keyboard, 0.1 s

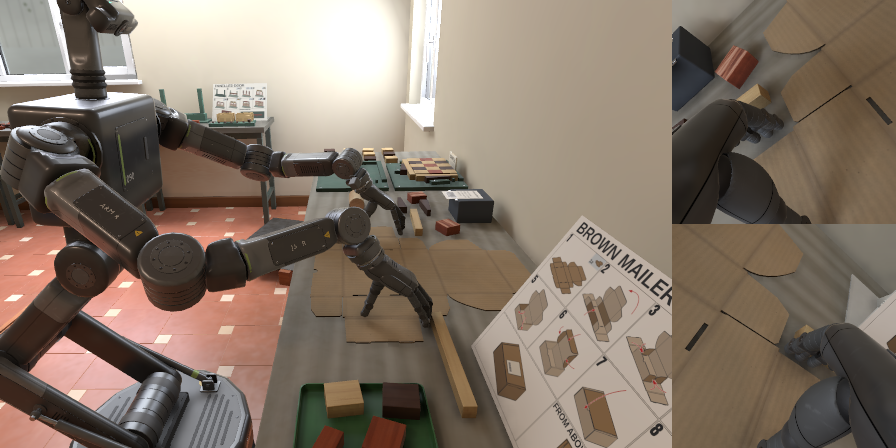R 109 504 722, -5 100 0, 100 5 -6, 96, tips 15 -12 123, 21 106 124, 4 106 125, -13 107 122, -28 104 102. L 123 506 1145, -4 100 0, -100 -4 1, 96, tips 15 12 123, 21 -106 124, 4 -106 125, -13 -107 122, -28 -104 102. Base. Camera 1304, -1 39 92, 100 2 0

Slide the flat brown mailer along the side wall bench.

R> w1 L> a1
